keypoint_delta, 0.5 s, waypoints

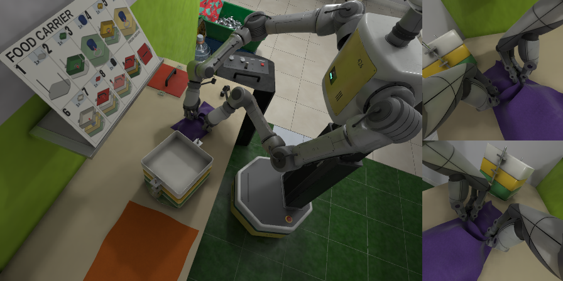R 52 980 778, 16 98 -7, -33 -1 -94, 0, tips 17 40 135, 26 53 135, 6 57 135, -11 56 130. L 117 980 728, -14 98 12, 78 3 62, 1, tips 17 -39 135, 26 -53 135, 7 -59 135, -11 -52 132. Base. Camera 1817, 11 83 54, 99 -14 0

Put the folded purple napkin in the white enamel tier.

R500490502500500500500500500t502520493i495489495m500496499r500500500 L499490499498500495506500501t502480493i496511495m500505498r500500500 B500500500
